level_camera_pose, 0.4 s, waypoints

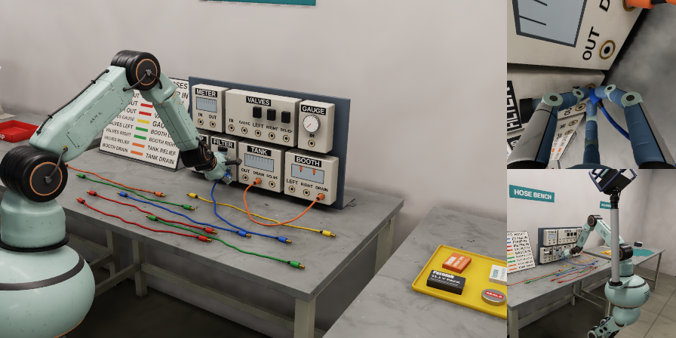R -89 683 1800, 33 53 78, -43 82 -38, 12, tips 0 -12 146, 13 7 146, -14 8 146. Base. Camera 748, 0 35 94, 100 -1 0
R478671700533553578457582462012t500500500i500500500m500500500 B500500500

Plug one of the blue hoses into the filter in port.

R478671701537554576455582464000i489497495m511498496
